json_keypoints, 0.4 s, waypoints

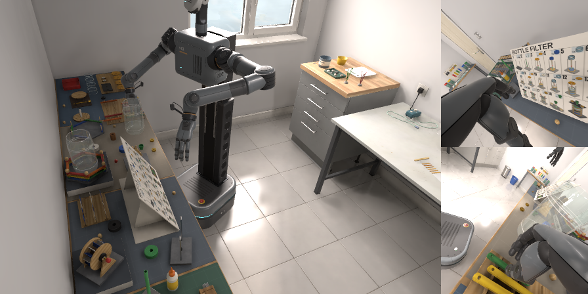R 266 -357 42, 0 -1 -100, 46 89 -1, 17, tips 17 30 124, 25 63 125, 6 64 125, -13 40 66. L 544 341 272, 0 1 -100, -87 -50 0, 96, tips 17 13 122, 29 -106 123, 6 -107 125, -18 -107 121. Base. Camera 1332 1135 1143, -64 -47 -61, -63 78 6
{"right": {"points": [266.3, -356.5, 161.6, 257.9, -373.7, 41.7, 275.0, -340.9, 41.5], "thumb": [16.5, 30.1, 123.7], "index": [25.0, 63.4, 124.6], "middle": [5.6, 63.7, 124.7], "ring": [-13.1, 40.2, 66.3]}, "left": {"points": [544.3, 339.6, 391.6, 493.4, 311.7, 271.6, 594.1, 369.3, 271.6], "thumb": [16.9, 12.6, 122.0], "index": [29.1, -106.0, 123.5], "middle": [5.6, -106.9, 124.6], "ring": [-18.0, -107.0, 121.0]}, "base": [0.0, 0.0, 0.000]}

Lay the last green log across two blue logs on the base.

{"right": {"points": [269.7, -353.7, 151.6, 261.3, -370.8, 31.7, 278.3, -338.1, 31.5], "thumb": [16.5, 29.4, 123.5], "index": [24.6, 64.3, 124.4], "middle": [5.6, 63.6, 124.8], "ring": [-13.3, 40.2, 66.4]}, "left": {"points": [544.6, 339.3, 391.6, 493.6, 311.5, 271.6, 594.3, 369.1, 271.5]}}
